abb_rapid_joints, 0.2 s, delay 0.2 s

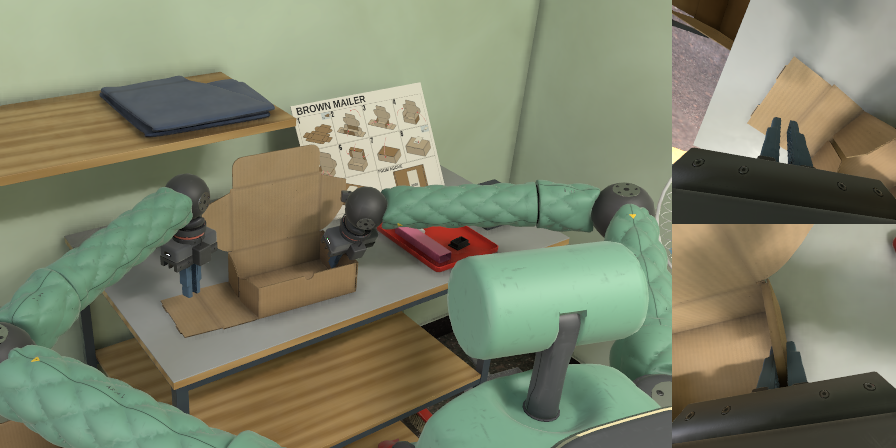R joints 100 36 -102 100 -108 67 -118, 894 -90 37, 48 7 -87, 14 -99 0, 9. L joints 95 46 -88 95 94 -94 81, 835 253 69, 0 0 -100, 52 -85 0, 11. Torso joints 456. Base. Camera -507 529 972, 80 -35 -48, -37 -93 5
T_ROB_R: MoveAbsJ [100.4,35.9,-101.5,99.9,-108.4,67.3,-118.5], vmax, fine, tool0;
T_ROB_R: g_MoveTo 9.1;
T_ROB_L: MoveAbsJ [95.0,45.9,-88.4,95.0,93.7,-94.4,80.9], vmax, fine, tool0;
T_ROB_L: g_MoveTo 10.7;
Set_torso [455.7];
Set_base [0.0,0.0,0.0];

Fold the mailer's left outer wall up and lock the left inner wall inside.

T_ROB_R: MoveAbsJ [100.6,35.9,-101.5,99.9,-108.2,67.5,-118.5], vmax, fine, tool0;
T_ROB_R: g_MoveTo 6.2;
T_ROB_L: MoveAbsJ [93.8,49.2,-90.2,95.2,92.3,-92.3,60.1], vmax, fine, tool0;
T_ROB_L: g_MoveTo 0.4;
Set_torso [452.7];
